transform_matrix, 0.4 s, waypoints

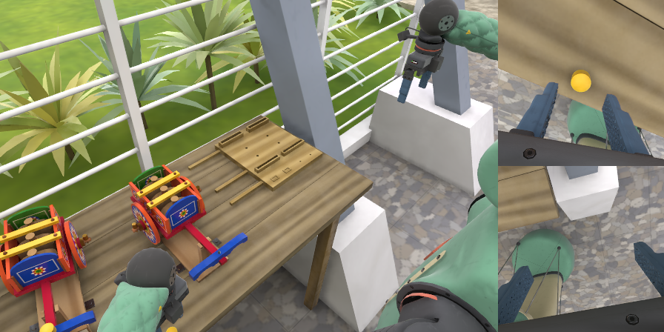R 450 -438 302, 0 0 -100, 0 -100 0, 110. L 484 418 43, 0 0 -100, 22 -98 0, 50. Base. Camera 103 526 833, 54 -50 -67, -68 -73 0
right matrix: 1.000 0.000 -0.002 0.450 0.000 -1.000 0.000 -0.438 -0.002 0.000 -1.000 0.302; gripper: 0.110
left matrix: 0.975 0.222 0.002 0.484 0.222 -0.975 0.003 0.418 0.003 -0.002 -1.000 0.043; gripper: 0.050
base: 0.000 0.000 0.000

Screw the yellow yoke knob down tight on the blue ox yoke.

right matrix: 1.000 0.000 -0.002 0.450 0.000 -1.000 0.001 -0.438 -0.002 -0.001 -1.000 0.302
left matrix: 0.975 0.222 0.002 0.484 0.222 -0.975 0.002 0.417 0.002 -0.002 -1.000 -0.005
